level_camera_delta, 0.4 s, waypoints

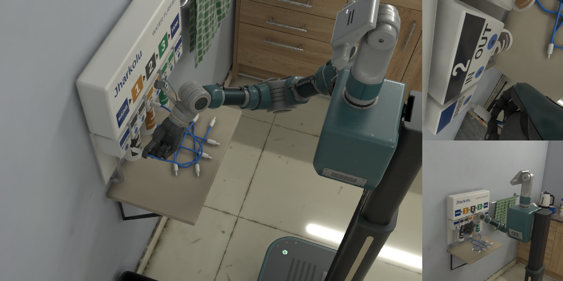R -182 1204 854, -59 13 -80, -16 95 27, 0, tips 18 40 106, 19 54 108, 6 45 62, -10 44 55, -22 42 50. Camera 1436, 1 80 60, 100 -1 0

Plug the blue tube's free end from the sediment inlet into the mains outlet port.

R497500502500500501500t502515489i503485490m500500500r500500500l500500500
